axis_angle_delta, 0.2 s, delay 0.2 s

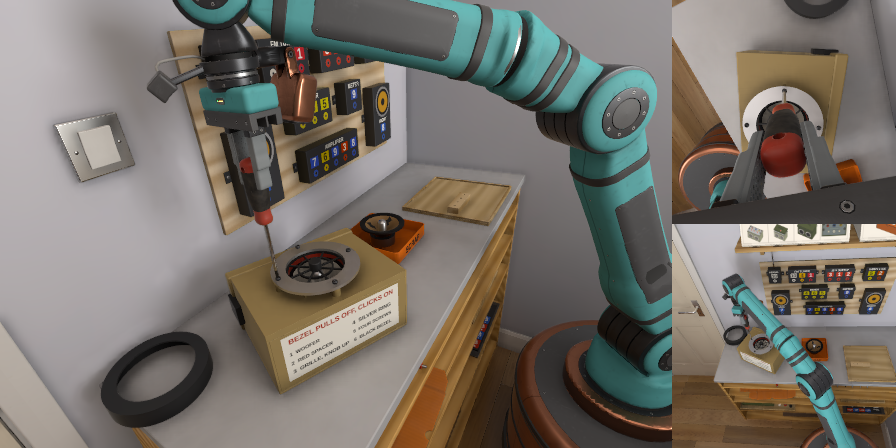R 699 454 1141, 0 0 -100, 95 -31 0, 30. Camera 377 824 1301, 43 -78 -46, -90 -43 -10

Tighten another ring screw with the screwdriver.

position: -0.2 -0.1 0.2; rotation: 0.00 0.00 1.00 55.7; gripper: 2.1
